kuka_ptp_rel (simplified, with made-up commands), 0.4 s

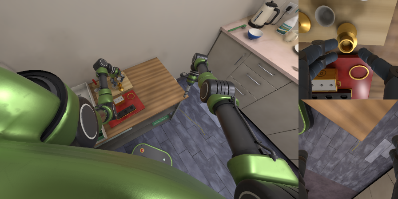R joints -12 61 15 9 -115 13, 664 -77 169, 0 0 -100, 100 0 0, 126, tips 0 -75 146, 12 74 147, -12 74 147. L joints 36 22 77 39 -89 105, 554 481 121, 0 0 -100, 75 -67 0, 31, tips 0 24 145, 12 -24 146, -12 -24 146. Torso joints 705. Base. Camera 96 25 911, 44 17 -88, 35 -94 0

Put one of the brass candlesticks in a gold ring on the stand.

R: PTP_REL {A1 0.01, A2 -0.08, A3 0.17, A4 0.00, A5 -0.09, A6 0.00}
L: PTP_REL {A1 0.06, A2 -0.05, A3 -3.02, A4 0.12, A5 2.34, A6 -1.99}
L: GRIP(33.2)
L: SET_thumb({thumb_x 0.0, thumb_y 2.4, thumb_z 0.1})
L: SET_index({index_x 0.0, index_y -1.5, index_z 0.1})
L: SET_middle({middle_x 0.0, middle_y -1.5, middle_z 0.1})
